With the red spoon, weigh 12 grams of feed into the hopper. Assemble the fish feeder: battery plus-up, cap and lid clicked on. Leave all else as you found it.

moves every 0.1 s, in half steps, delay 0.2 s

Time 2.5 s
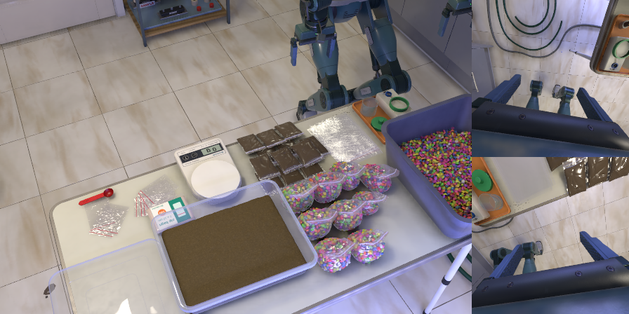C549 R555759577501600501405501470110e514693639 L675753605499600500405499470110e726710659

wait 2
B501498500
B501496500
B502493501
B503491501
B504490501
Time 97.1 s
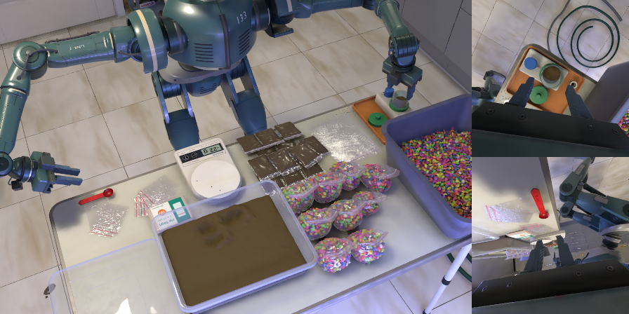C549 R386780478575559530463500593027e356718530 L624777559517597516566501425062e607730624

L443518472484516521500
L457530480487512517500
L476552489492506511500
L491568496
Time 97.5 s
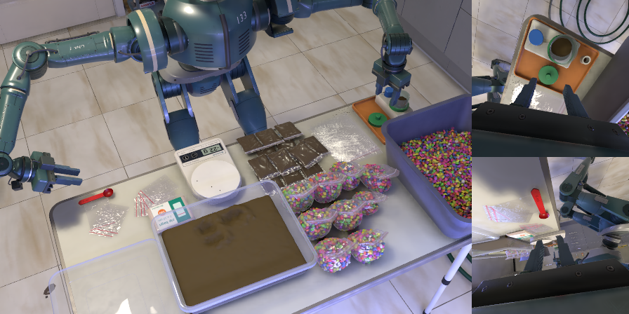C549 R386780478575559530463500593027e356718530 L613779553505600504558500419052e607730626

L498560499
L500538500
L500518500
L500508500
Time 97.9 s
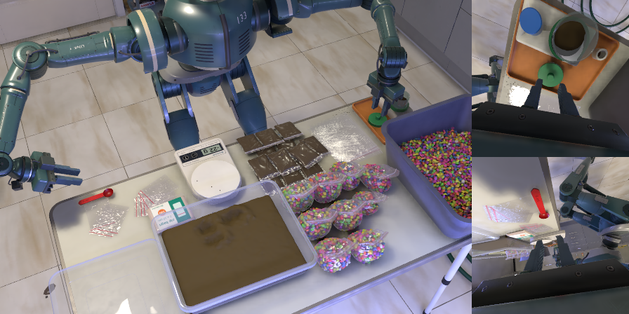C549 R386780478575559530463500593027e356718530 L610792552500600500556500417031e607731626

hold
hold
hold
L502512504
L504522505500502500500
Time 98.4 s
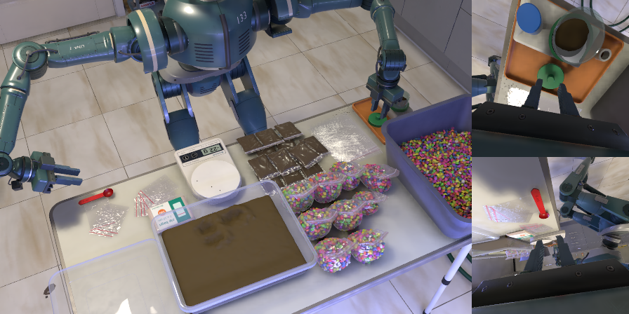C549 R386780478575559530463500593027e356718530 L610794552500600500556500417031e607732626

L502526504
L502524501
L500516500
hold
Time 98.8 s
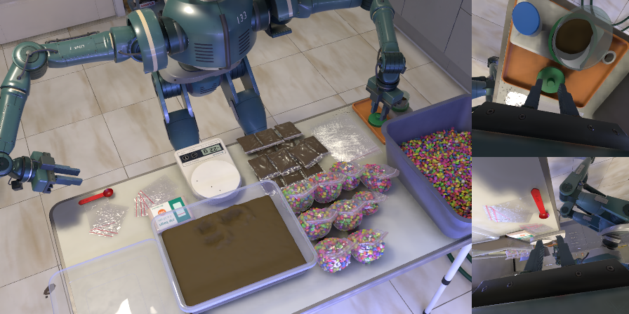C549 R386780478575559530463500593027e356718530 L610797552500600500555500417031e607732627

hold
L500498500500500500469
hold
L500500500
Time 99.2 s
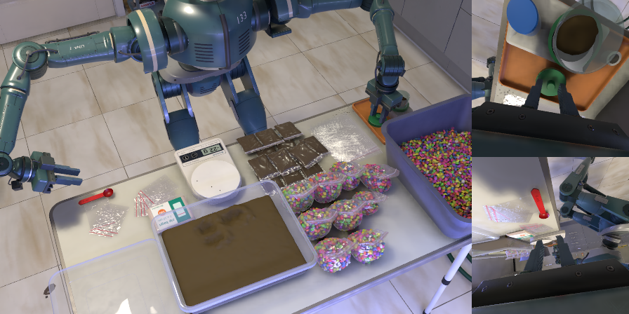C549 R386780478575559530463500593027e356718530 L610799552500600500555500417031e607732626

hold
hold
hold
hold
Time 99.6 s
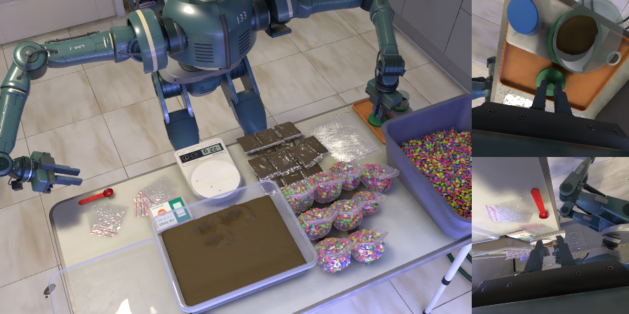C549 R386780478575559530463500593027e356718530 L610799552500600500555500417014e607732626

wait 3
L500498500
L500486500
L500468500
L500444500
L500426500
L501416498
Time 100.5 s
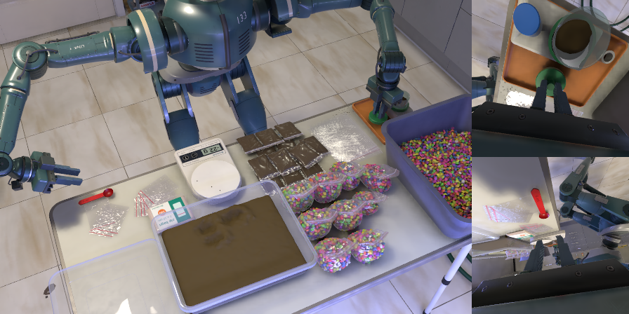C549 R386780478575559530463500593027e356718530 L610796552500600500555500417014e607732627

L504418501
L517434508
L532456514
L547480521
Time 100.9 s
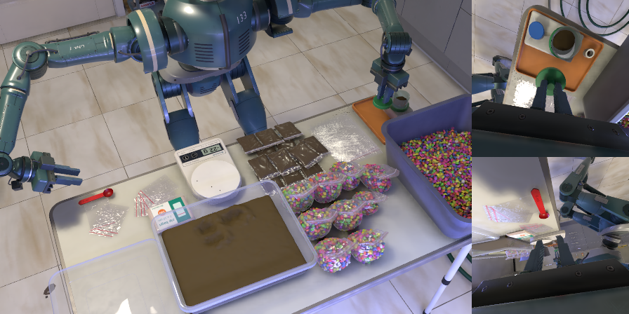C549 R386780478575559530463500593027e356718530 L611777553500600500555500417014e606730627

L555496527
L555506527
L549510525
L535514517
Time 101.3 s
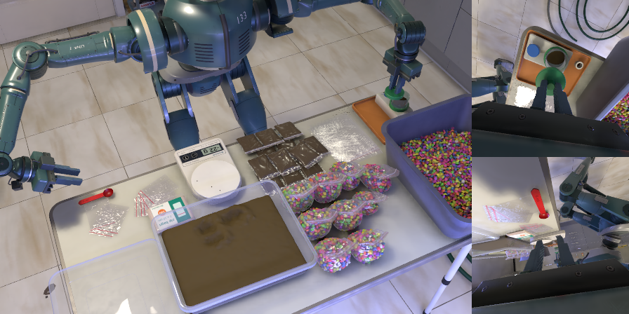C549 R386780478575559530463500593027e356718530 L621773558500600500555500417014e606728630

L523516510
L511512506
L503506502
hold
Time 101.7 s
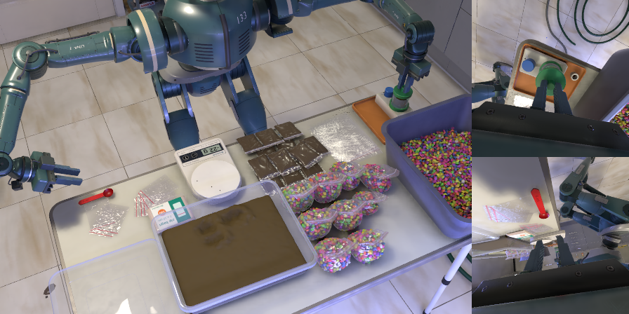C549 R386780478575559530463500593027e356718530 L627776561500600500555500417014e605728632

hold
hold
L500500500495500506500
L501502498490500513500
L503504500490498513500
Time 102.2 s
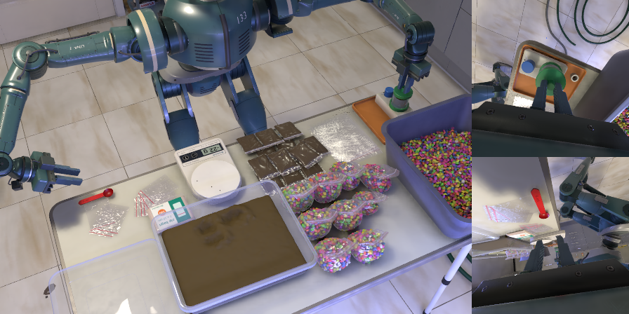C549 R386780478575559530463500593027e356718530 L628777561500600500555500417014e605728632

L503506500493498512500
L502506501
L500506500
L497504500
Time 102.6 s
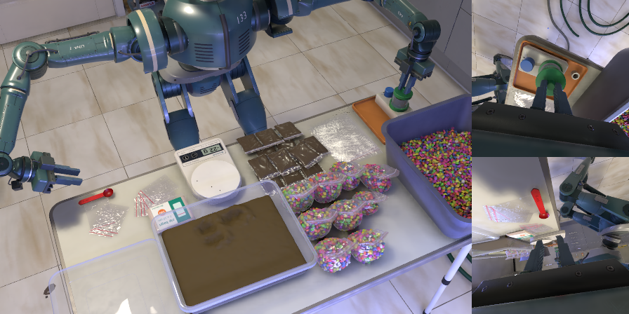C549 R386780478575559530463500593027e356718530 L628777561490599494556500417014e605728633

L497504498
L497504498502500494500
L497504498506500489500
L498504499508500486500
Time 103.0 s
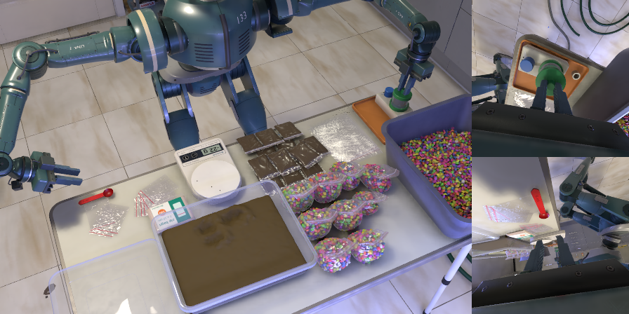C549 R386780478575559530463500593027e356718530 L628778561491599494556500417014e605728633

L500504500510500487500
L500506500506502492500
L500510500
L500512500500500500500
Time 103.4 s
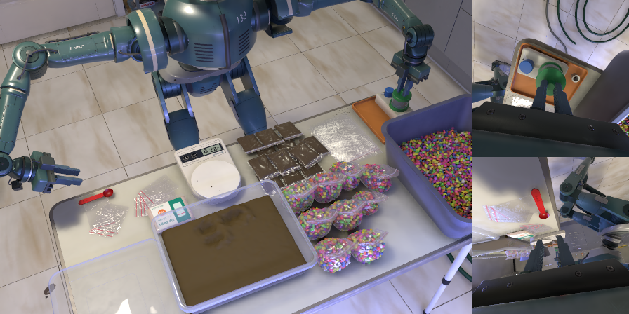C549 R386780478575559530463500593027e356718530 L628779560500600500556500417014e605728632

L502514501
L502518501
L502522501
L502524501
